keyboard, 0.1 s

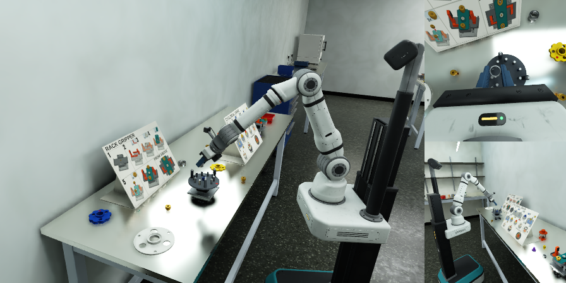R -27 600 1256, -51 78 35, 57 0 82, 24. Base. Camera 763, 1 36 93, 100 -4 0

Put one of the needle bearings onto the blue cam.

> d4 f9 w6 x24
